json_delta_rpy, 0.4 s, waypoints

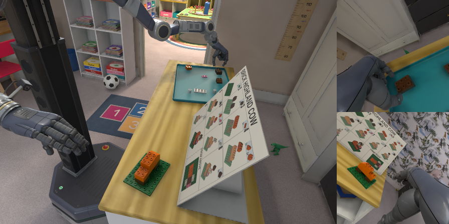R 345 -276 927, 43 8 -90, 85 30 44, 96, tips 15 -12 123, 21 106 124, 4 106 125, -13 107 122, -28 104 102. L 474 706 841, 0 -1 -100, -84 -54 0, 27, tips 15 -18 124, 14 -76 125, 6 -43 74, -10 -40 66, -21 -39 60. Base. Camera 717 -455 1311, -35 71 -61, 88 48 6

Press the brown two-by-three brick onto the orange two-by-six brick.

{"right": {"position": {"x": -0.1, "y": 0.1, "z": 0.0}, "index": {"index_x": 0.0, "index_y": -0.1, "index_z": 0.0}, "ring": {"ring_x": 0.0, "ring_y": -0.1, "ring_z": 0.0}}, "left": {"position": {"x": 1.1, "y": -0.8, "z": -0.9}, "rotation": {"roll": 0.1, "pitch": 0.0, "yaw": 0.0}, "thumb": {"thumb_x": 0.1, "thumb_y": 0.2, "thumb_z": 0.0}, "index": {"index_x": 0.0, "index_y": 0.3, "index_z": 0.0}, "middle": {"middle_x": 0.0, "middle_y": 0.0, "middle_z": 0.1}, "ring": {"ring_x": 0.0, "ring_y": 0.0, "ring_z": -0.4}, "little": {"little_x": 0.2, "little_y": 0.0, "little_z": 0.0}}}
